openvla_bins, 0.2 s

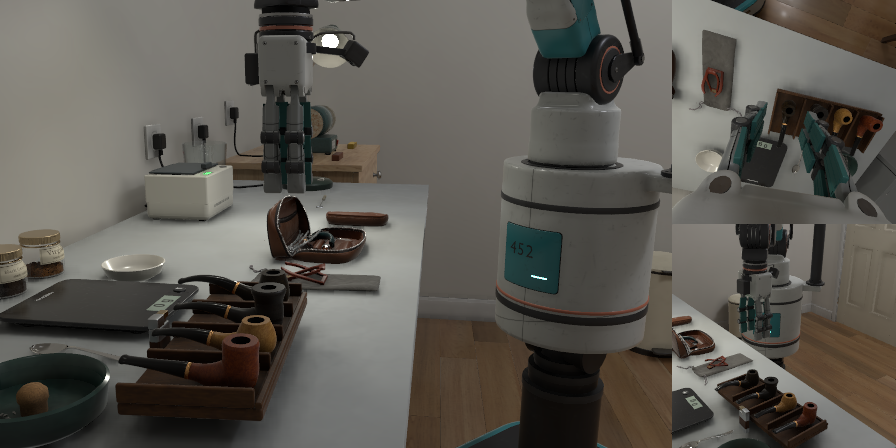R -58 -63 788, 0 98 22, -9 22 -97, 56. Camera 315, 0 -98 -22

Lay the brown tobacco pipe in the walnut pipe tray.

done
